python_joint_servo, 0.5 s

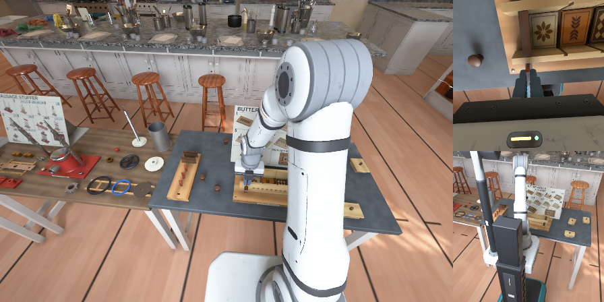R joints -15 25 129 0 27 17, 448 105 913, 0 0 -100, -3 -100 0, 5. Torso joints 531. Base. Camera 4 157 1563, 69 6 -72, 8 -100 0
arm.servo_j([-0.265, 0.430, 2.243, -0.003, 0.468, 0.298])
arm.gripper.move(0.005)
torso.move(0.531)
base.move(0.000, 0.000, 0.000)

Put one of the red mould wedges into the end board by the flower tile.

arm.servo_j([-0.266, 0.449, 2.246, -0.003, 0.446, 0.298])
arm.gripper.move(0.000)
